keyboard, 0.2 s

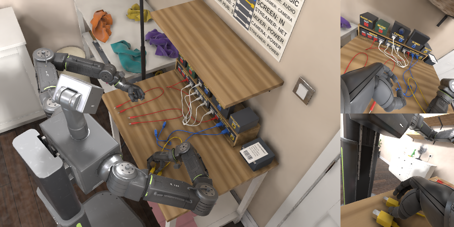R -22 1375 753, -36 88 -31, -87 -20 45, 27, tips 12 20 105, 20 59 105, 5 59 106, -8 34 56, -18 33 50. L -96 1203 1020, 44 47 -77, -67 -41 -62, 10, tips 15 -23 91, 15 -55 91, 6 -37 63, -8 -34 55, -18 -33 50. Base. Camera 1395, 3 78 62, 100 -4 0

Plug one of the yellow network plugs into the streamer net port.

R> f3 w1
